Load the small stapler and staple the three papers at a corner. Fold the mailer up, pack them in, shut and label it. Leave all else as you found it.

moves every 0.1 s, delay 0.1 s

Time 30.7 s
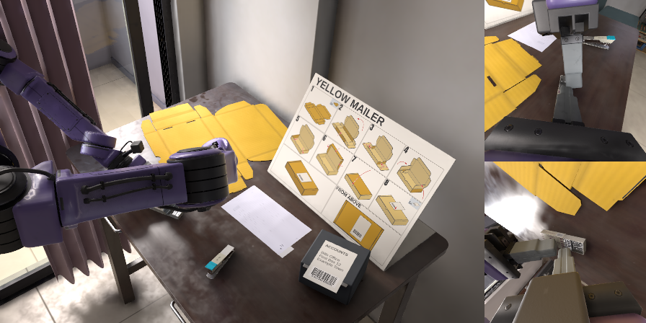C542 R454734462439580501573557463000e483641394 L452734468574556462454501411000e348661522

R501500501
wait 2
R503500500496500494500
R506499499492500489500e497485512
R508498498489499484500e495479517
R508498498488499483500e493479519
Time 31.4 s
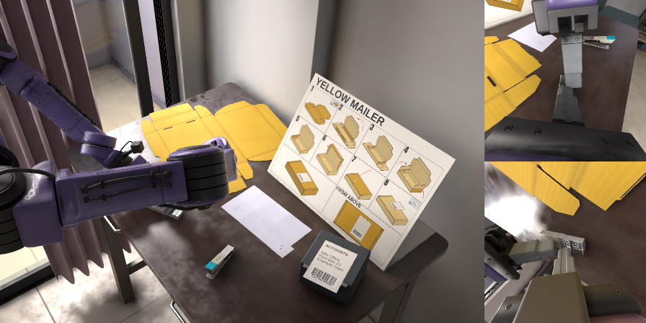C542 R455734462445583498577550460000e483637397 L452734468574556462454501411000e348660522

R509498497488499482500
R509498498488499482500
R508499498488499482500
R507501498488499482500
R506502499488499482500
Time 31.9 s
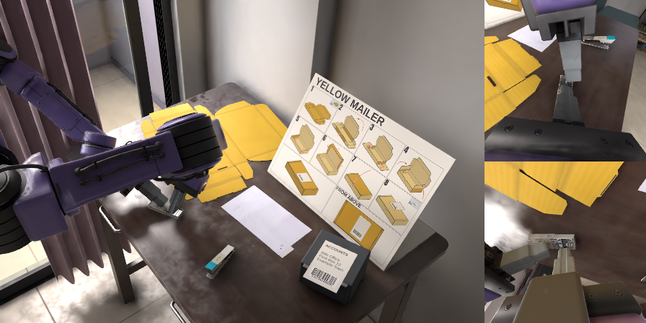C542 R458733461465592483586525455000e479630405 L452734468574556462454501411000e348661522

R507502498489499483536
R512504495492499488500
R517505492
R516504492
R510503495
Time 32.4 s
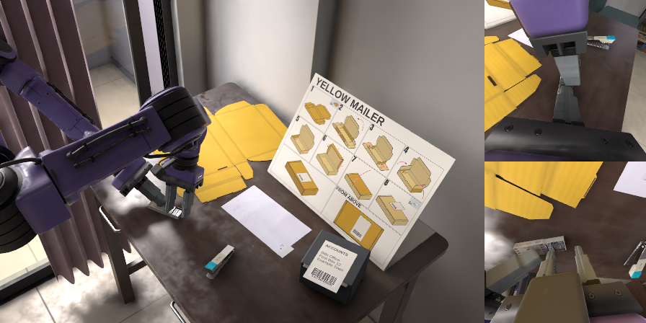C542 R462734459485594470589500454036e473626413 L452734468574556462454501411000e348661522

R505505499
R502508500
R503508499
R506505498e503506497
R508502497
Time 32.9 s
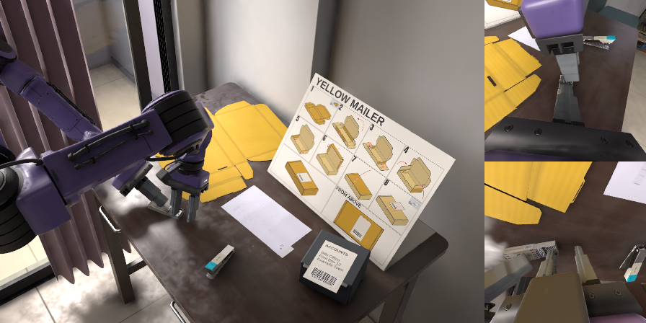C542 R464736458485594470589500455036e473627413 L452734468574556462454501411000e348661522

R508501497
hold
hold
hold
R498500502
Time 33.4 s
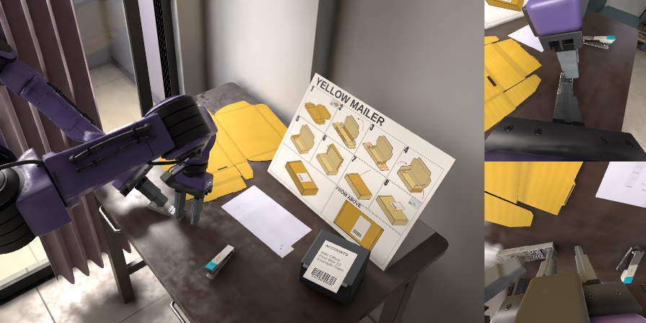C542 R467737457485594470589500455036e475628411 L452734468574556462454501411000e348661522

R495500503
R492500505
R492501505
R494501504
hold
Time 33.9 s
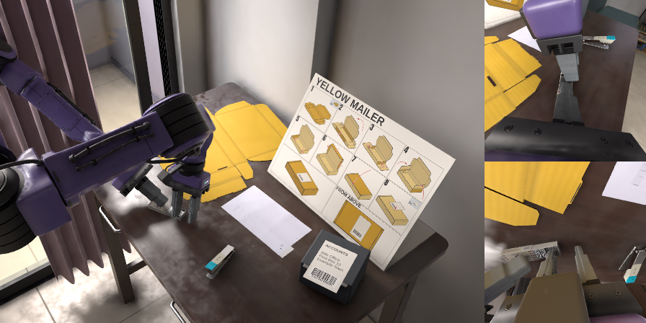C542 R464737458485594470589500454036e473628413 L452734468574556462454501411000e348661522

R500497501
R500494500500500501500
R498495501502500505500
R494499502505500510500
R491502503506500513500
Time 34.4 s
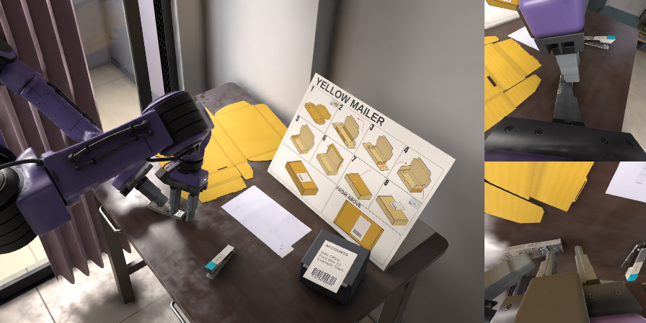C542 R463735458484594471589501455036e474627412 L452734468574556462454501411000e348661522

R491504502506500512500
R494505502504500508500
R497506502
hold
R500503501500500501500
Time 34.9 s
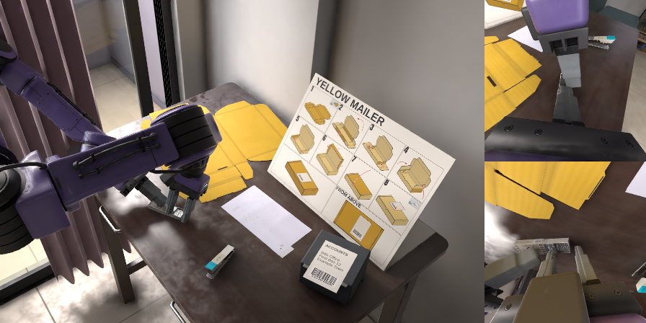C542 R460736459471593477588517455036e477631408 L452734468574556462454501411000e348661522

R504502499
R506502498
R506502498
R504501499
R503499500
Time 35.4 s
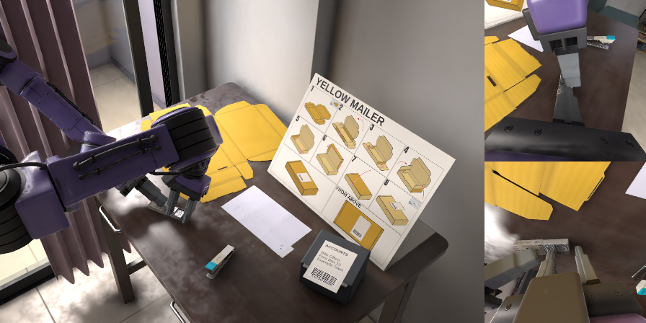C542 R461737459470593477588518455036e477631408 L452734468574556462454501411000e348661522

R502497501499500499504
R500492505
R498489509500500500500e499496503
R498490509e499497502
hold
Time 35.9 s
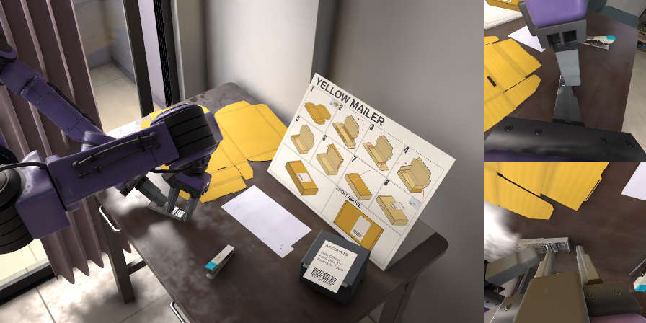C542 R461735460470593477588517455040e477630408 L452734468574556462454501411000e348661522

hold
hold
hold
R499506497500500500496
R497510494
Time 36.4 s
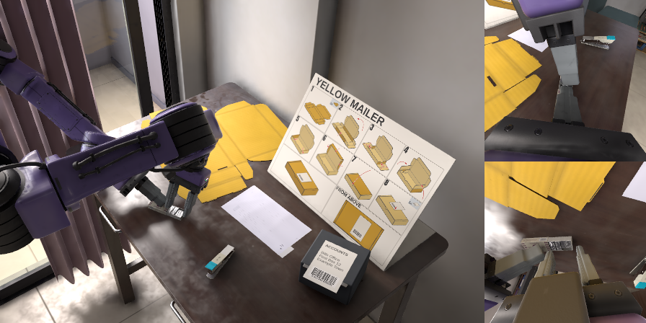C542 R461733461470593477588517455040e477630408 L452734468574556462454501411000e348661522

R497511494
R499508497
R500505499
R501503500
R503502499
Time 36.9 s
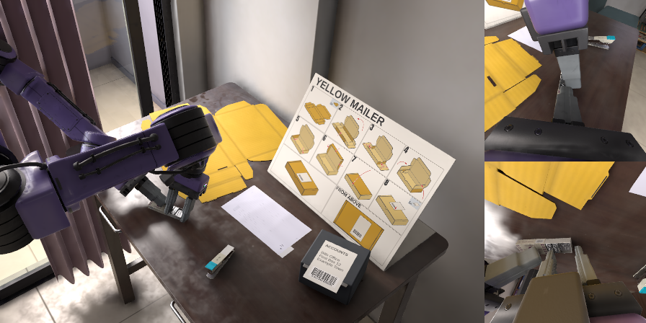C542 R460736459470593477588517455036e477631408 L452734468574556462454501411000e348661522

R506502498
R508502497
R509501497
R507501498
hold
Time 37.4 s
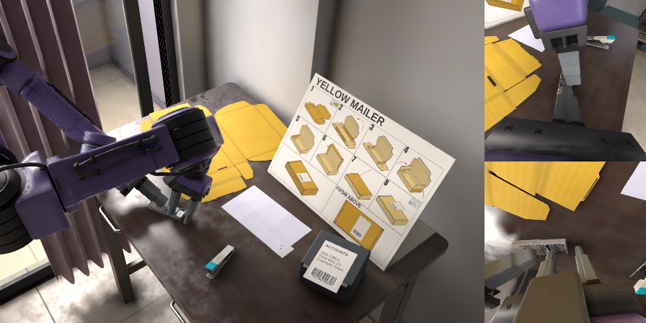C542 R462737458470593477588517455036e478631407 L452734468574556462454501411000e348661522

R502499500
R500497501500500500504
R497492507
R494489512e497496506
R494490511e497497505
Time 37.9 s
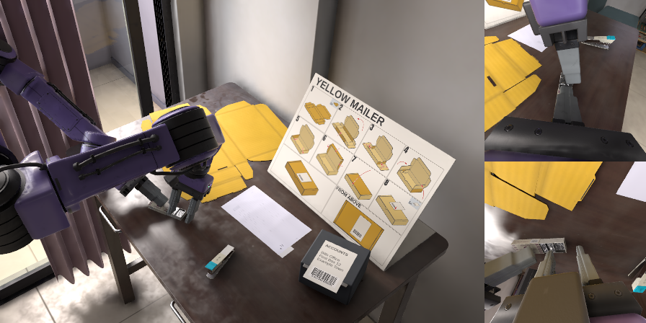C542 R462735459470593478588517455040e478630407 L452734468574556462454501411000e348661522

Re499499502
hold
hold
R501501501
hold
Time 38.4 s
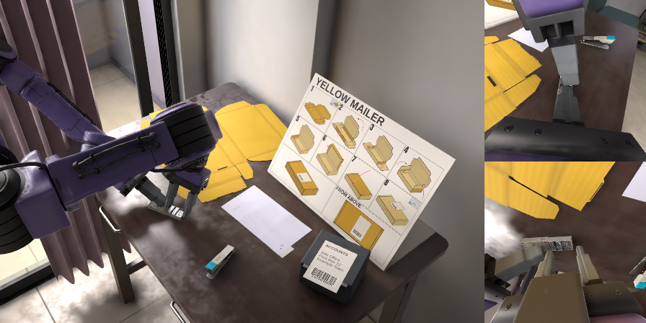C542 R461733461470593477588517455040e477630408 L452734468574556462454501411000e348661522

hold
R499499500502500503468
R497498499505501507460
R496497499507501510500
R495498499508501511500
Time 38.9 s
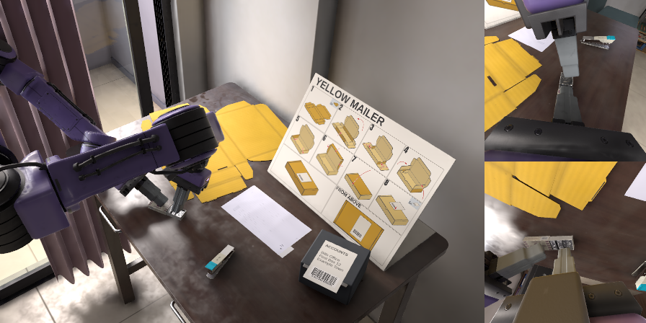C542 R460732461465592482586524456000e479630405 L452734468574556462454501411000e348661522

R494499500509501512500
R493501502511501514500
R492502502511501515500
R492504503511502515500
R492506503510502514500
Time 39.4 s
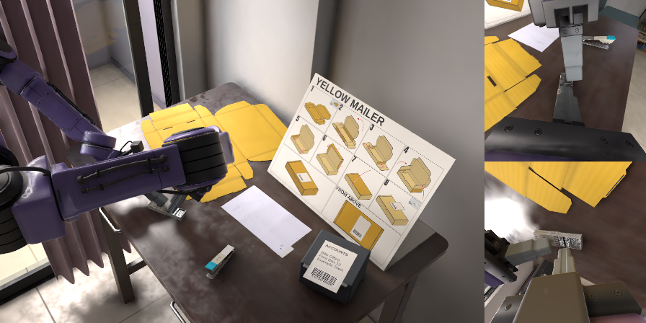C542 R457733461448585495579546460000e483636397 L452734468574556462454501411000e348661522

R493507504508501511500
R495506503505500507500
hold
hold
R500501501500501501500
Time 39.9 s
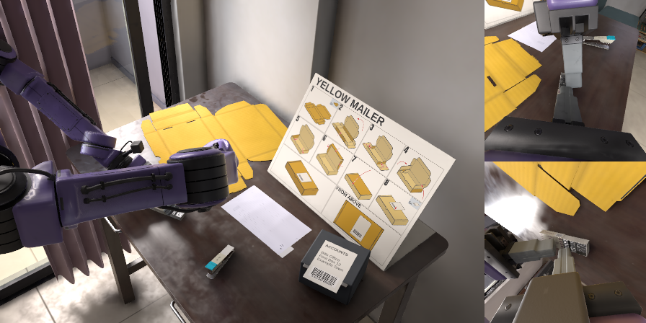C542 R455734462439580502574557463000e483640394 L452734468574556462454501411000e348661522

Re500504498
hold
R501500500500500500500
hold
hold
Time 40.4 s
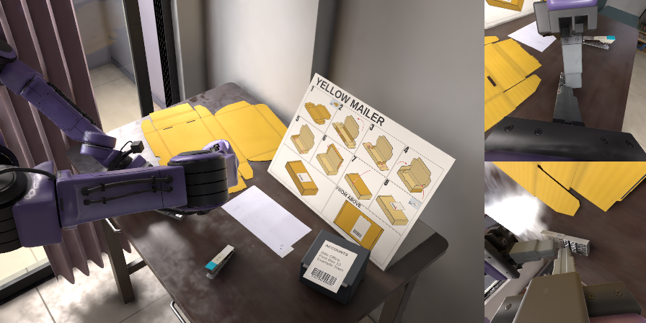C542 R455734462439579502573557463000e483641394 L452734468574556462454501411000e348660522

R501502500
R501504500
hold
hold
hold
hold
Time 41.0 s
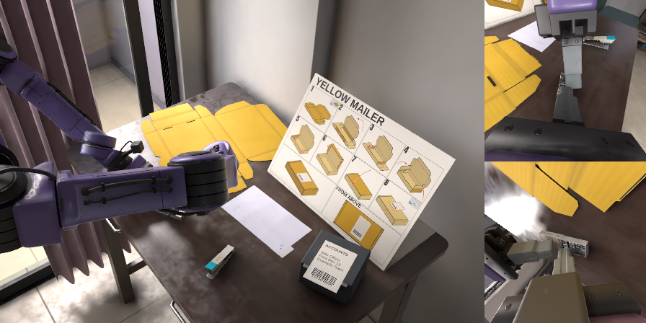C542 R455735462439579502573557463000e483642394 L452734468574556462454501411000e348660522

R504501499
R506501498
R506501498
hold
hold
hold
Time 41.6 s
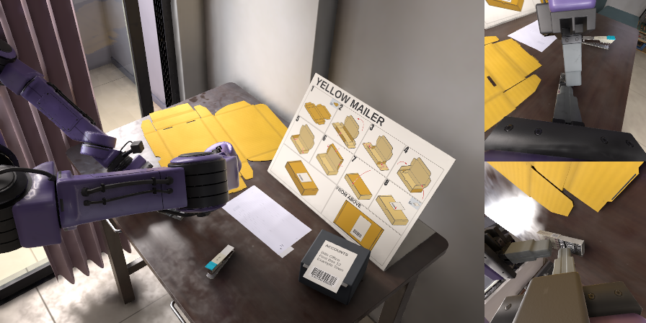C542 R456735461439579502573557463000e483642393 L452734468574556462454501411000e348660522

R501501500
R502501500
hold
R502500500
R500498501
R500496501499500499500
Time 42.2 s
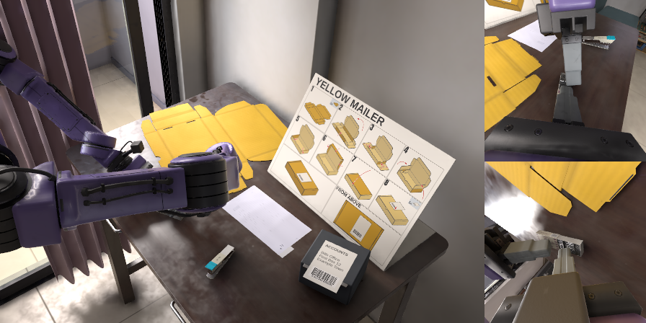C542 R457735461439579502573557463000e483642393 L452734468574556462454501411000e348660522

R501495501495500493500
R503496501490499485500
R505497501486499480500
R506498500484499477510e487473532
R506500500484499477507
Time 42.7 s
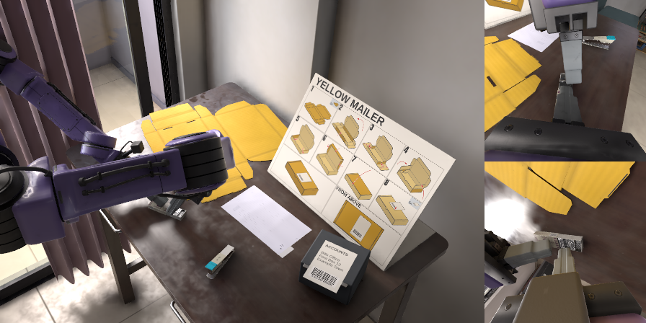C542 R457733461455589490582537457010e481633400 L452734468574556462454501411000e348660522

R506501500484498477500
R506503500485498478507
R505504500487499480500
R504504500491499486500
hold
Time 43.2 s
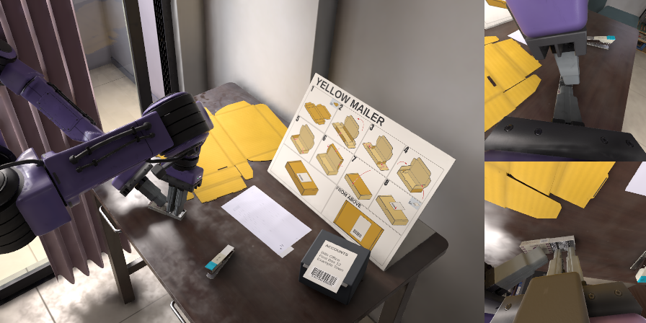C542 R459734461483594471589502454011e472627414 L452734468574556462454501411000e348661522

hold
hold
hold
hold
R500502502
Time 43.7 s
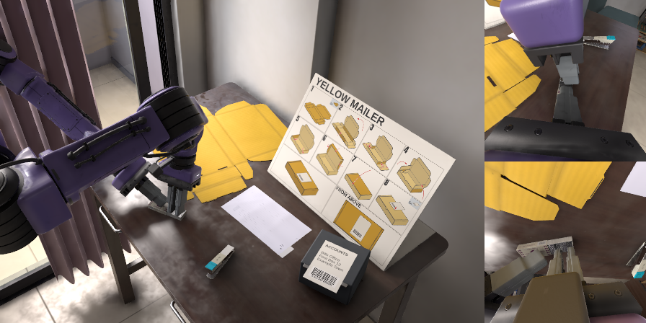C542 R459735461485594470589500455011e471627415 L452734468574556462454501411000e348661522

R501503502
R501504501
hold
hold
hold
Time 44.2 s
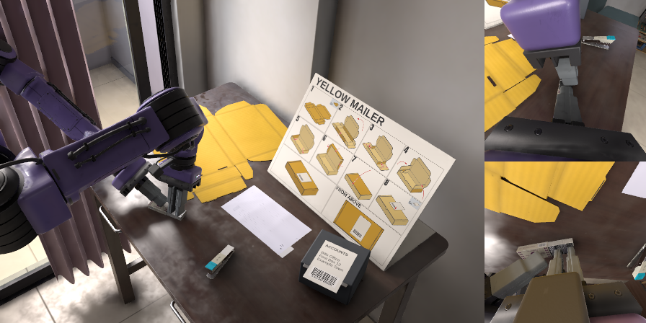C542 R460736461485594470589500455011e471628416 L452734468574556462454501411000e348661522

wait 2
R501502501
R501503501
R501505501
R500505500
R500504500
hold
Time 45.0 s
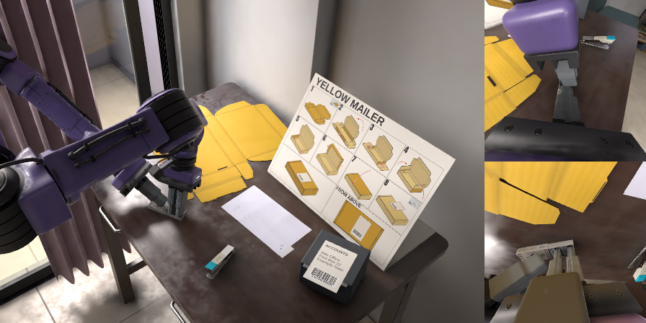C542 R460737461485594470589500455011e471629416 L452734468574556462454501411000e348661522

hold
hold
R501501501500500500503
hold
R501499500500500500495
R501495500
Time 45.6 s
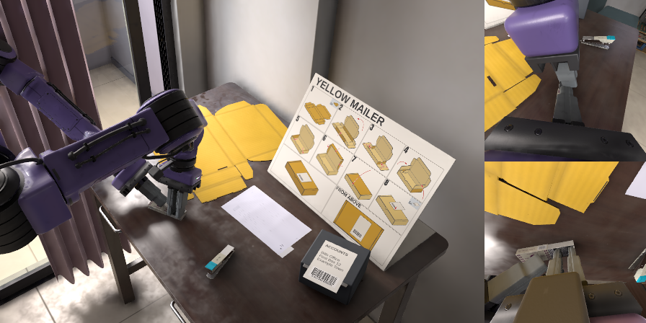C542 R459737461485594470589500455014e471629416 L452734468574556462454501411000e348661522

R501489500
R501483501
R501483501
hold
R500496500
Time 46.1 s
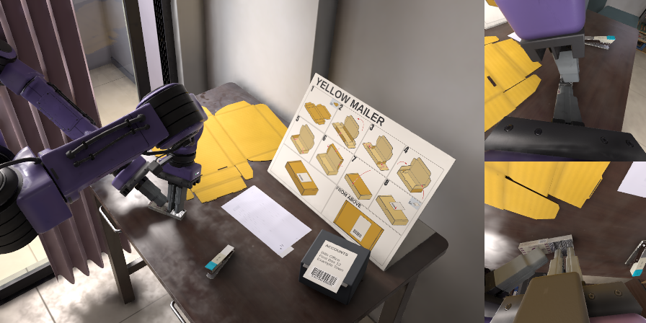C542 R460732461485594470589500455009e471624415 L452734468574556462454501411000e348661522

hold
hold
hold
R499499483e509493488
R497499468e514488481
R496505463
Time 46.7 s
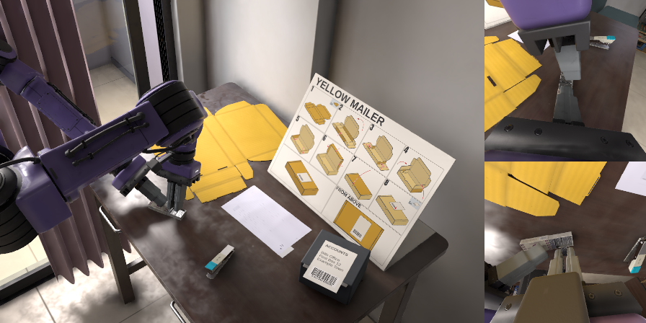C542 R459731459485594470589499455009e474622412 L452734468574556462454501411000e348661522

R497512470
R498516482
R500517492
R500514498
R501512500
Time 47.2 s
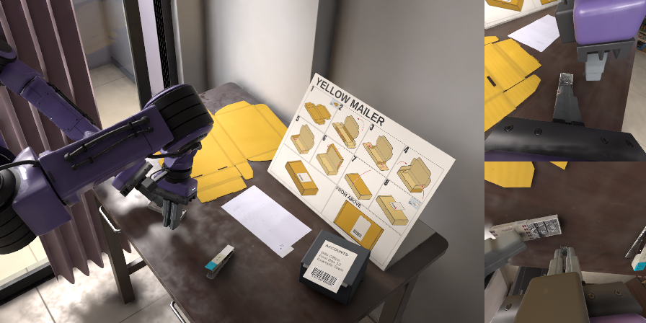C542 R458736449485594470589500455009e476623409 L452734468574556462454501411000e348661522

hold
R501504500500500500507
hold
hold
hold
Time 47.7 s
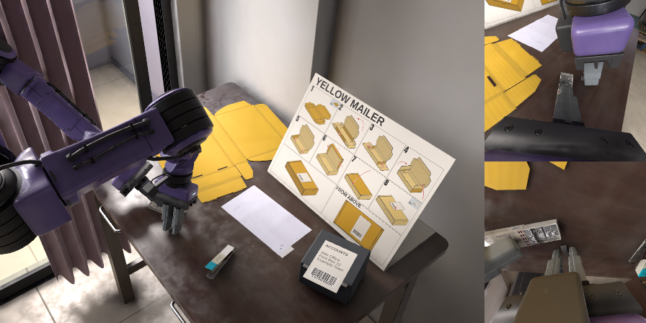C542 R458738449485594470589500455016e475624410 L452734468574556462454501411000e348661522

hold
hold
R502491502504489503500
R505482504508478505500e509489485
R509481508512465506500e512493481
R513488510514457506500
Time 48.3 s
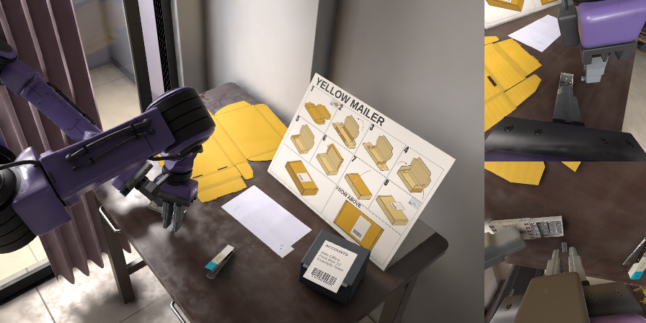C542 R459734450487596474596506474016e478622406 L452734468574556462454501411000e348661522

R516496512514452506500
R517499513514451505500
R517500514514450504500e510509483
R517500514514450502500e510510482
R516502513513449501500e509512483
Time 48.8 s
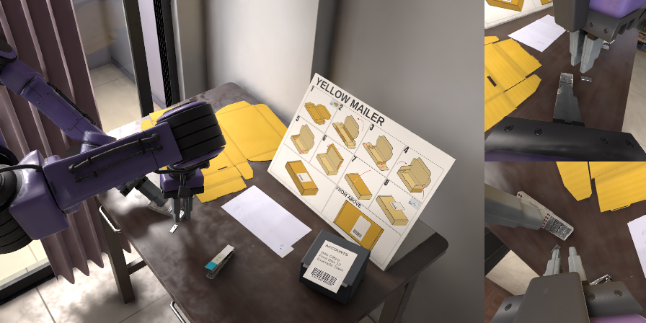C542 R466732455494599487589511544016e482624399 L452734468574556462454501411000e348661522

R515506513512450499500e507512486
R510516511510456498500e505517491
R504523508508464498500
R494521508505477498500
R487512509503488499500
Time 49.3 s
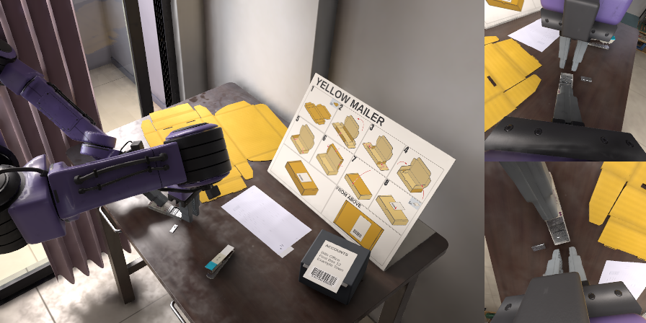C542 R469737459499600499551501586016e484629395 L452734468574556462454501411000e348661522

R482505510
R481501511500499500500
R480501511
R481501510e494502511
R484501508
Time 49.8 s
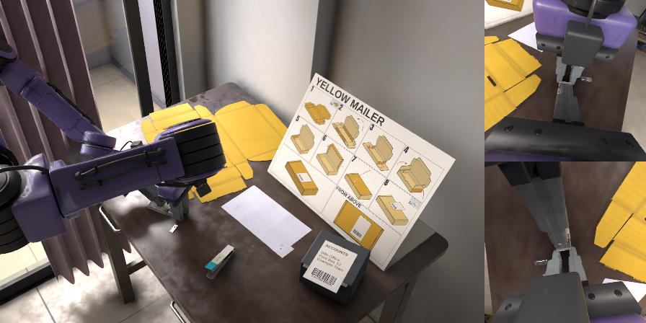C542 R462739463500600500545500589016e481631400 L452734468574556462454501411000e348661522

R489501506
hold
R498500502500500500529 L498505501
R501500500 L492493504
R503499499 L485479508
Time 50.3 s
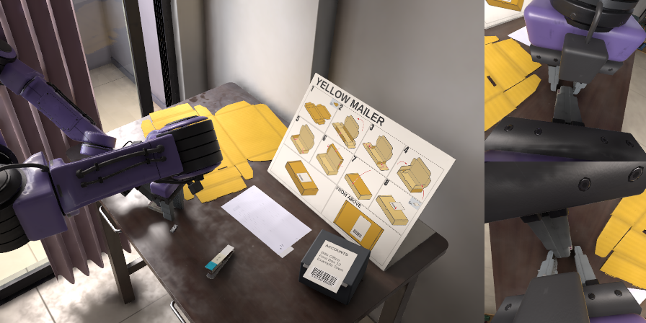C542 R458739465500600500545500589045e480632403 L451734468573557462454500411000e347660523

R504500499 L478467511
R502499499 L471463514
L467465515
R498500500 L467468516
R492501504 L477478511
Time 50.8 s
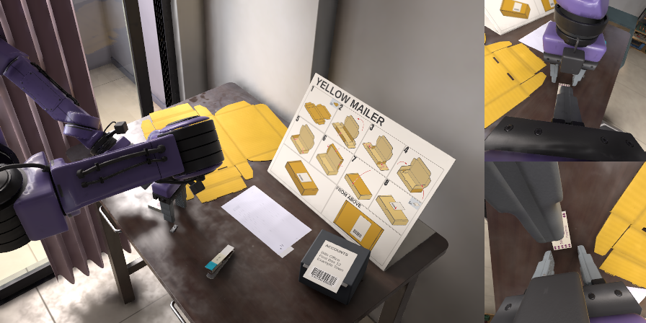C542 R459739464500600500545500589045e480632403 L440720474573557463454501411000e336647529

R484501508 L488488506500500500500
R478501511
R477501511
R483501508 L499500500
R491500504500500500480
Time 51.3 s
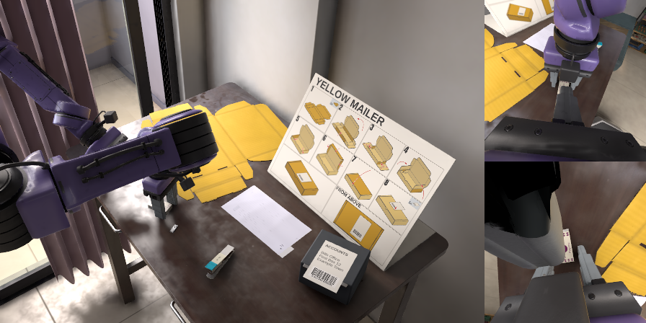C542 R451739468500600500545500589045e477632408 L437717475573557463454501411000e333643530

hold
hold
hold
hold
hold
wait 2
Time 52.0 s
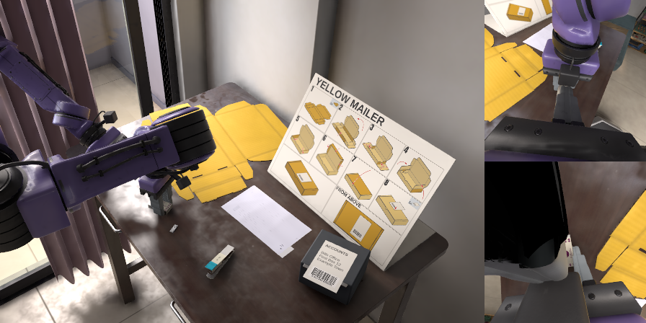C542 R451739468500600500545500589028e477632409 L437717475573557463454501411000e333643530

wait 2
R503474495500505500500e508484488 Le500501500
R508453488500512500500e513466477
R520450473501526500500e519460463
R531467458500539500500e519465456 L500500499
R540485447500548501500e519474449
R543495443499552501500e516480448
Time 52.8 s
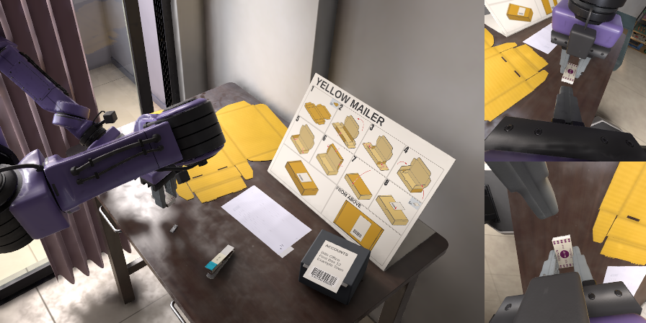C542 R456726461501600501565499576028e482621399 L437717475573557463454501411000e333644530

R544499441499554501500e513484446
R543500441499555500500e510488444
R543500441500555500500e507491442
R543500441500554500500e503493442
R544501441500554500500e500496441
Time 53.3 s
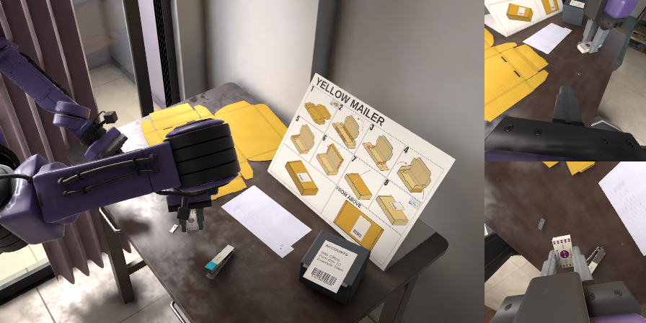C542 R475725435500600501600500502028e487614371 L437717475573557463454501411000e333644530

R544501441499554500500e496498441
R544501441499554500500e493502442
R544502441499553500500e490505444
R542508442500547500500e489510449
R539516447500538500500e490514459
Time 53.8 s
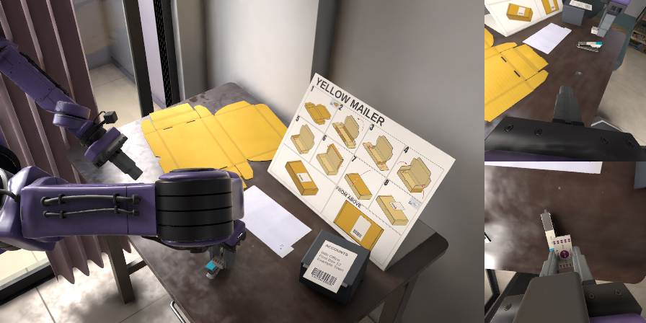C542 R494725411500600501573500432028e484615346 L437717475573557463454501411000e333644530

R528527461499524500500
R516535477499512500500
R506534491
R502527498
R500516500
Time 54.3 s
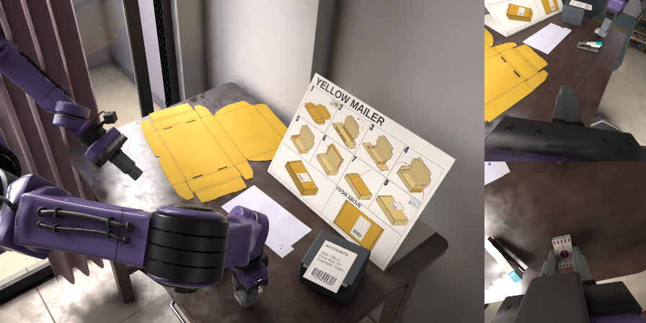C542 R502736399500600500552500414028e485620345 L437717475573557463454501411000e333644530

R500507500500500500514
hold
hold
R500500500
hold
hold
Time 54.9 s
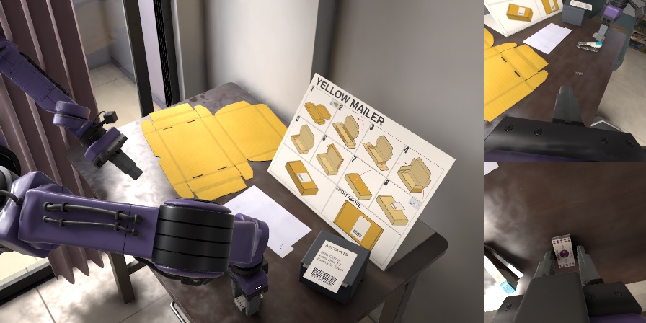C542 R502739399500600500552500414042e485621347 L437717475573557463454501411000e333644530

R500483500500492500500 L488504509491501492522
R500468500500483500500e490492474 L475507519482501483540
R500463500500469500500e488494469 L462511528478499475500
R498470500500459500500 L458511530481496469500e447538478
R498478500500452500500 L459511530487492466500
